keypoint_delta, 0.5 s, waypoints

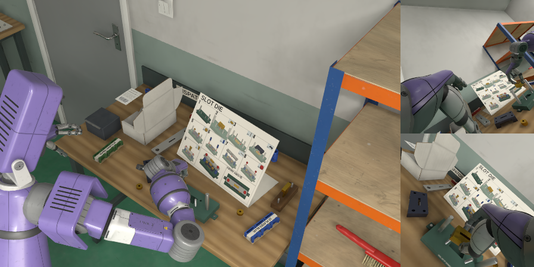R -92 1266 1138, 10 99 5, 48 -10 87, 24, tips 15 25 124, 23 64 125, 6 64 125, -10 43 56. L -504 1184 1260, 76 62 19, -57 78 -27, 96, tips 15 12 123, 21 -106 124, 4 -106 125, -13 -107 122. Base. Camera 1398, 0 67 74, 100 1 0

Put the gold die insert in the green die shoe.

R542569508508499514501501484t502534487i499484495m499483492r500500500
